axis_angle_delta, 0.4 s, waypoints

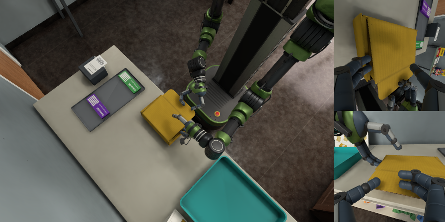R 524 50 916, 91 28 -31, 29 -96 0, 34, tips 0 -26 129, 12 25 131, -12 25 131. L 615 89 918, 5 -66 -75, -4 -75 66, 85, tips 0 55 146, 12 -48 147, -12 -47 146. Base. Camera 865 247 1943, -23 -23 -94, -74 67 2

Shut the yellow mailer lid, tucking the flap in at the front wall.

right position: -0.7 -0.1 -8.1; rotation: -0.34 0.82 -0.47 1.3; gripper: 3.4; thumb: 0.0 0.1 -0.1; index: 0.0 0.1 0.0; middle: 0.0 0.0 -0.1
left position: -0.2 -0.4 -1.1; rotation: -0.87 0.35 -0.34 1.5; gripper: 10.6; thumb: 0.0 0.1 0.0; index: 0.0 -1.7 -0.2; middle: 0.0 -2.3 -0.2
base: 0.0 0.0 0.0
